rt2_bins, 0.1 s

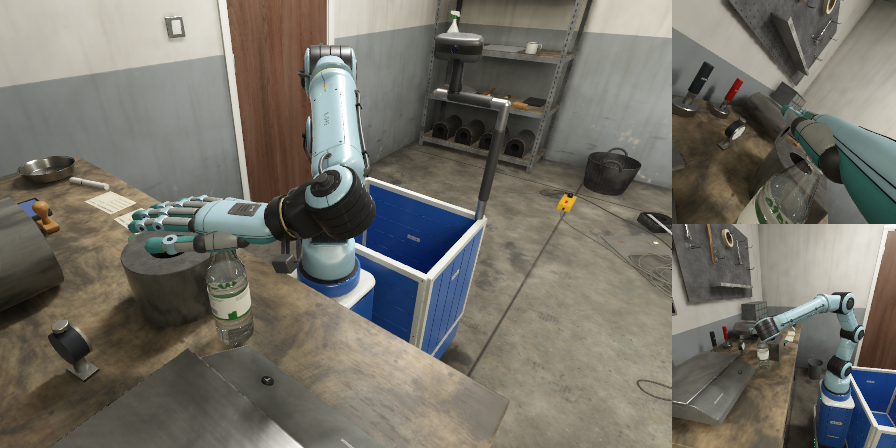R 745 150 140, 20 -43 -88, 37 -80 47, 35, tips 66 124 88, 32 171 115, 5 183 121, -21 173 116, -47 146 101. Camera 993 611 532, -67 -52 -53, -62 78 1

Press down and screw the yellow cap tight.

0 127 128 137 129 128 128 176 128 128 128 128 128 128 128 128 128 128 128 128 128 128 128
